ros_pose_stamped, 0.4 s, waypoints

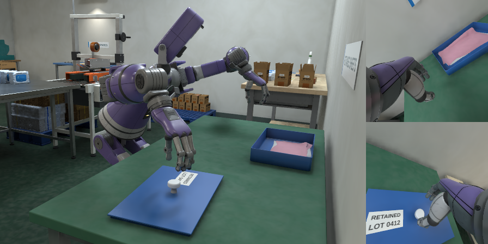R 614 -608 99, 0 1 -100, 94 -35 0, 62, tips 15 8 124, 21 85 125, 4 86 125, -12 86 122. L 565 120 152, 0 0 -100, -99 -14 0, 40, tips 15 -19 124, 21 -75 125, 4 -74 125, -12 -75 122. Base. Camera 1013 -1239 386, -51 83 -24, 85 53 3
right_pose: {position: {x: 0.6138, y: -0.6081, z: 0.0990}, orientation: {x: -0.821, y: -0.571, z: -0.003, w: 0.002}}
right_gripper: {position: 0.0620}
right_thumb: {thumb_x: 0.0152, thumb_y: 0.0085, thumb_z: 0.1242}
right_index: {index_x: 0.0212, index_y: 0.0853, index_z: 0.1253}
right_middle: {middle_x: 0.0044, middle_y: 0.0856, middle_z: 0.1254}
right_ring: {ring_x: -0.0123, ring_y: 0.0859, ring_z: 0.1215}
left_pose: {position: {x: 0.5652, y: 0.1199, z: 0.1521}, orientation: {x: 0.755, y: -0.656, z: 0.001, w: 0.000}}
left_gripper: {position: 0.0401}
left_thumb: {thumb_x: 0.0150, thumb_y: -0.0194, thumb_z: 0.1241}
left_index: {index_x: 0.0212, index_y: -0.0746, index_z: 0.1251}
left_middle: {middle_x: 0.0038, middle_y: -0.0745, middle_z: 0.1254}
left_ring: {ring_x: -0.0123, ring_y: -0.0749, ring_z: 0.1218}
base: {forward: 0.0000, left: 0.0000, turn_left: 0.000}

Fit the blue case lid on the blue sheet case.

right_pose: {position: {x: 0.6113, y: -0.6144, z: 0.0698}, orientation: {x: -0.822, y: -0.570, z: -0.002, w: 0.000}}
right_gripper: {position: 0.0617}
right_thumb: {thumb_x: 0.0153, thumb_y: 0.0090, thumb_z: 0.1241}
right_index: {index_x: 0.0212, index_y: 0.0855, index_z: 0.1253}
right_middle: {middle_x: 0.0044, middle_y: 0.0858, middle_z: 0.1254}
right_ring: {ring_x: -0.0123, ring_y: 0.0862, ring_z: 0.1215}
left_pose: {position: {x: 0.5655, y: 0.1199, z: 0.1518}, orientation: {x: 0.755, y: -0.656, z: 0.002, w: -0.001}}
left_gripper: {position: 0.0400}
left_thumb: {thumb_x: 0.0151, thumb_y: -0.0192, thumb_z: 0.1241}
left_middle: {middle_x: 0.0038, middle_y: -0.0749, middle_z: 0.1253}
base: {forward: -0.0006, left: -0.0002, turn_left: 0.000}
